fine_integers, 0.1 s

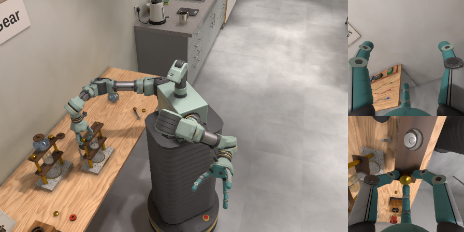R 560 -164 272, 0 0 -100, -43 91 0, 35, tips 0 -25 147, 22 13 146, -22 13 147. L 201 627 543, 69 72 -8, 72 -69 0, 142, tips 0 82 147, 71 -41 147, -71 -41 147. Base. Camera 619 1147 1500, -33 -68 -66, -90 44 -1
55971,-16409,27163,6838,-30628,-57,3471,0,-2518,14677,2217,1268,14642,-2177,1296,14665,20141,62662,54343,-18189,-7765,-16856,14210,0,8200,14657,7109,-4103,14653,-7107,-4106,14653,0,0,0

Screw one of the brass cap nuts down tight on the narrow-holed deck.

56006,-16426,27225,15163,-27541,11,3493,0,-2468,14682,2223,1342,14614,-2141,1258,14689,20166,62654,54428,-18187,-7763,-16853,14210,0,8202,14656,7111,-4104,14652,-7109,-4107,14652,3,9,-1
